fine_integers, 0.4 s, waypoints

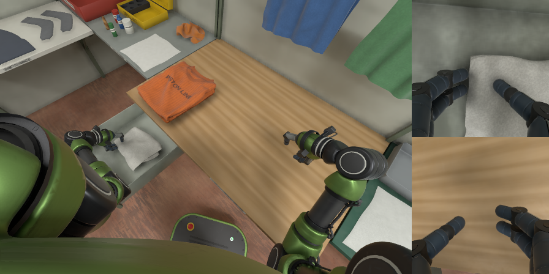R 449 -204 981, 35 7 -93, -51 -82 -26, 39, tips 0 -28 145, 12 27 146, -12 28 147. L 421 601 677, 26 -2 -97, 78 -58 22, 32, tips 0 25 146, 12 -24 147, -12 -24 147. Base. Head 15 60. Camera 97 19 1557, 48 13 -87, 26 -97 0
44937,-20367,98080,-27989,8584,-4774,3887,0,-2849,14548,1151,2734,14629,-1151,2761,14653,42080,60125,67721,26555,13654,3357,3169,0,2510,14561,1152,-2355,14678,-1151,-2384,14684,0,0,0,2622,10489

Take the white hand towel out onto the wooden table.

44938,-20380,98077,-27987,8583,-4772,3901,0,-2875,14552,1152,2745,14623,-1151,2750,14644,42046,60062,67182,26558,13654,3352,3177,0,2518,14557,1151,-2367,14672,-1152,-2308,14673,-2,-1,0,2606,10485
